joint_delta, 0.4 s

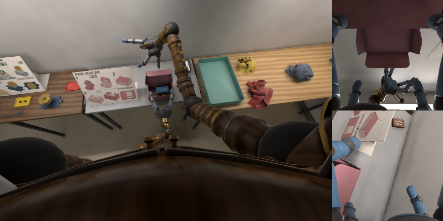R joints -20 32 7 81 34 -91 33, 770 117 352, 15 66 -74, 98 -22 0, 139, tips 0 -80 179, 146 0 158, 0 79 179, -140 0 163. L joints -58 -10 4 75 -104 -61 73, 559 3 141, 100 7 -1, -5 71 -71, 191, tips 0 105 179, 105 0 179, 0 -105 179, -105 0 179. Torso joints 605. Base. Camera 91 -3 1044, 37 -2 -93, -6 -100 0

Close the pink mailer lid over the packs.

R524542499333549534358501t500500500i500500500m500500500r493500494 L502533528432412484575499t500500499i500500500m500499500r500500500 B500500500
